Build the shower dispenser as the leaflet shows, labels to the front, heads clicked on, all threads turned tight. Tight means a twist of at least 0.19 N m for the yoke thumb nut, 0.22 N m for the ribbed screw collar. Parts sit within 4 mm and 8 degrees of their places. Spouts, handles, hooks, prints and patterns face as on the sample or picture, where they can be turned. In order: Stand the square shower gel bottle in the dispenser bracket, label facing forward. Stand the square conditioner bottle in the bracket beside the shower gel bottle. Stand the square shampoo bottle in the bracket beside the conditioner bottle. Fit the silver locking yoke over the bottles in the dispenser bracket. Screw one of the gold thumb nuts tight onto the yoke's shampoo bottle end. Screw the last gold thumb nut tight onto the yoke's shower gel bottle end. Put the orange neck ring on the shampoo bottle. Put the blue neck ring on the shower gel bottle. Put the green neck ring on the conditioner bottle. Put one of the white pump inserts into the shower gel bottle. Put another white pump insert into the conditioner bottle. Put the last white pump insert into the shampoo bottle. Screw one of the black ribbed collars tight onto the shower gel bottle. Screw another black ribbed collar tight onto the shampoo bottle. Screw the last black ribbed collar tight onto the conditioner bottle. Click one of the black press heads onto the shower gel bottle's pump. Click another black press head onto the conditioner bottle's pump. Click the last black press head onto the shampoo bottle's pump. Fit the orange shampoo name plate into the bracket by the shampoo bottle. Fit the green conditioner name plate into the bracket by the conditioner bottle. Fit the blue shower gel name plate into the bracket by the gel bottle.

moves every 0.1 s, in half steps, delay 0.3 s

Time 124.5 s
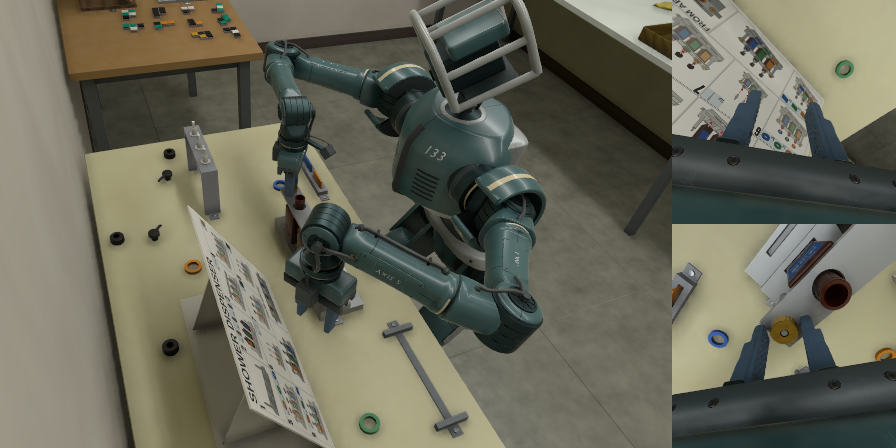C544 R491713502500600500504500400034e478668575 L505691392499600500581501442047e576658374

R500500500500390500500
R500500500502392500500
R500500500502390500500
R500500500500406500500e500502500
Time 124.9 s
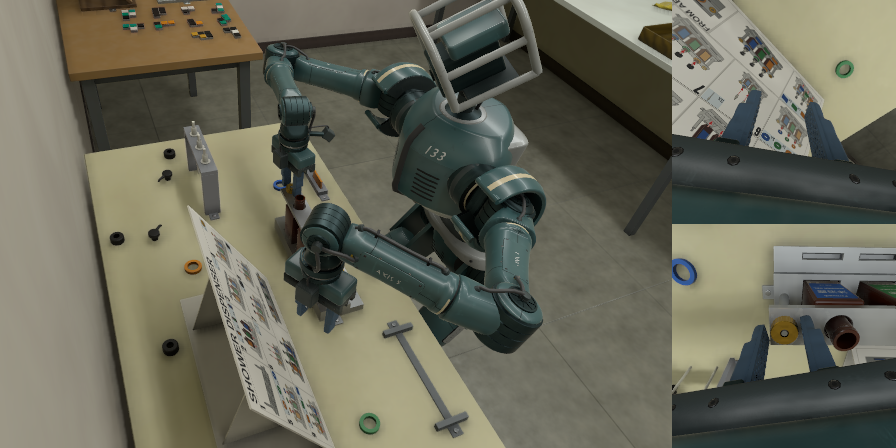C544 R491713502501600500581500442034e478670575 L505691392499600500581501442047e576658374

R500500500500448500500
hold
hold
hold
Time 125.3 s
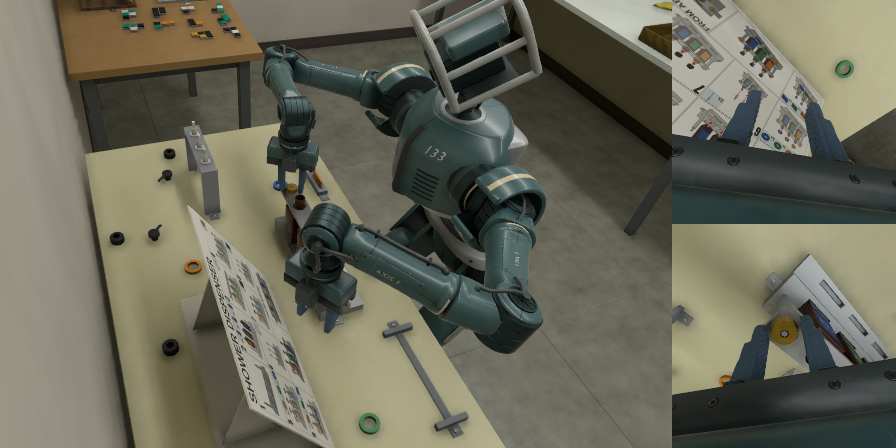C544 R491713502501600501600500491034e478670574 L505691392499600500581501442047e576658374

R500500500498500500466
hold
R500500500500500500500
hold
R500500500500518500500
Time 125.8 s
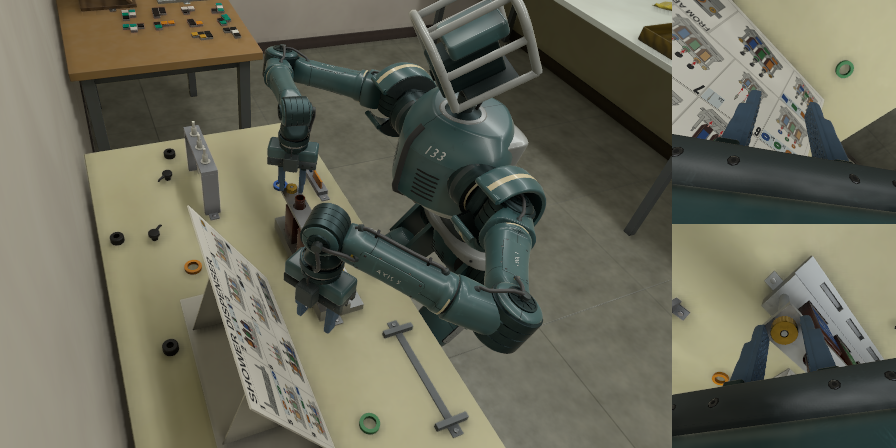C544 R491713502500600500600500492027e478671574 L505691392499600500581501442047e576658374

R498500500500558500500
R498500500500590500500
R498500500500604500500
R498500500500606500500e502486500
